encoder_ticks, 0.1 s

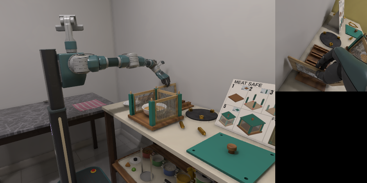R joints 90 7 -108 37 65 -86 130, 766 -163 157, 31 1 -95, -1 -100 -1, 3, tips 15 35 125, 24 53 125, 6 54 126, -10 40 66, -21 39 60. Torso joints 698. Base. Camera -255 -1238 476, 54 81 -24, 82 -56 -5
3075,2131,817,2465,2782,1075,3529,3,15,35,125,24,53,125,6,54,126,-10,40,66,-21,39,60,698,0,0,2048

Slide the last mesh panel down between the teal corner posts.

3076,2133,818,2468,2782,1073,3530,0,17,55,118,22,47,122,5,44,121,-10,40,63,-21,39,57,698,0,0,2048
